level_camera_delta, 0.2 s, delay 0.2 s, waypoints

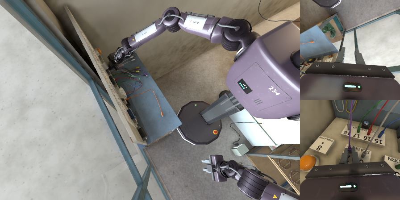R -333 911 559, -63 78 -3, 52 39 -76, 11. L 262 841 -93, -29 96 -1, 3 0 -100, 30. Base. Camera 1125, -4 95 32, 100 4 0

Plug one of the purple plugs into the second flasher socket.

R495500497494501509489 L499500500500499500500 B500500500
